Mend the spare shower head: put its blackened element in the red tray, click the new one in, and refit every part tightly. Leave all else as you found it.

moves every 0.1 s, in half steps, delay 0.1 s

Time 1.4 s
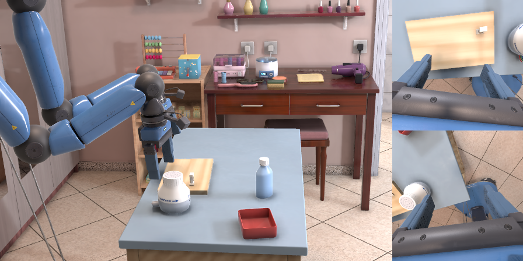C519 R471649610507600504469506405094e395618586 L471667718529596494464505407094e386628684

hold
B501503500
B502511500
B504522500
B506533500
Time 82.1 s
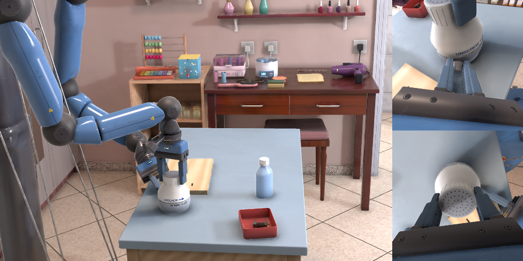C519 R474681663500600499420500560060e398627638 L468698676547550427412535467018e378626746

R500500500499604498500
R500500500499602498500
R500500500499602498500
R500500500500604497500
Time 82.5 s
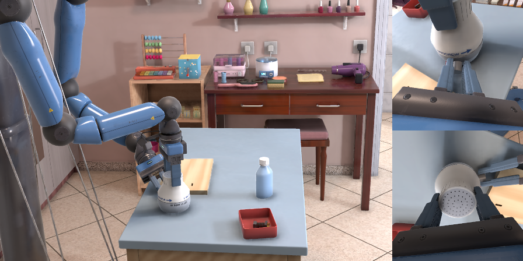C519 R474681663500600499485500599060e398626638 L468698676547550427412534467018e378626746

R500500500499604498500
R500500500499604498500
R500500500499604498500
R500500500499604498500
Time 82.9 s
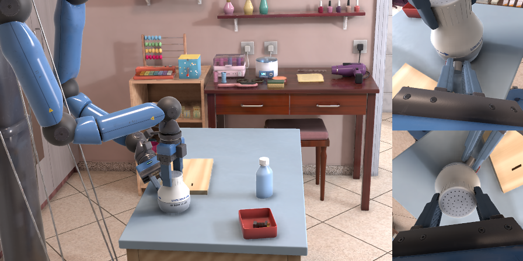C519 R474682663500600500560500580060e398627638 L468698676547550427412534467018e378626746

R500500500499604498500
R500500500499604498500
R500500500499604498500
R500500500499602498500
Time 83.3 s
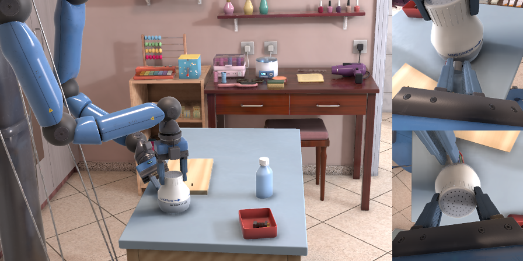C519 R474682663500600500599500513060e398627638 L468698676547550427412534467018e378626746

R500500500499602498500
R500500500499596498500
R500500500500562500500
hold
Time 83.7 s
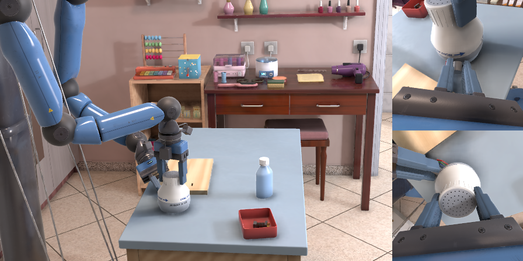C519 R474682663500600500589500454060e398627638 L468698676546550427412534468018e378626746

hold
hold
R503500500499516498500
R503500500499524498500
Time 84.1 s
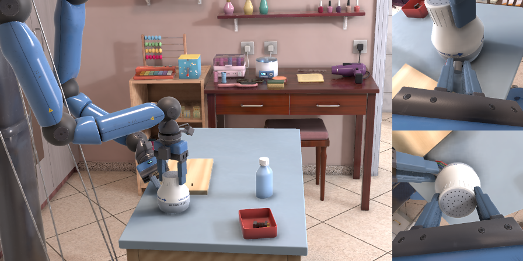C519 R474682663500600499587500450060e398627638 L468698676546550427412535468018e378626745

R503500500500520497500
hold
hold
L496498498498496501517
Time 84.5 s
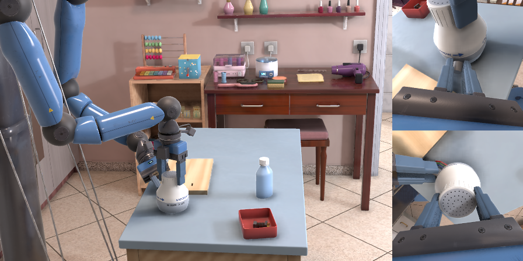C519 R473682663499600499583500444060e398627638 L469698676546550427412535469019e378626745

hold
R507500502502508496500
hold
hold
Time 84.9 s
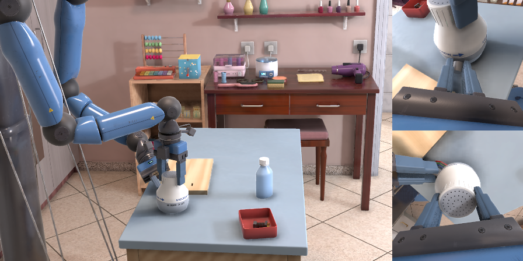C519 R474681663499600499582500443060e398627638 L469698676546551427412535468024e378626745

R502500499
hold
hold
L490488513
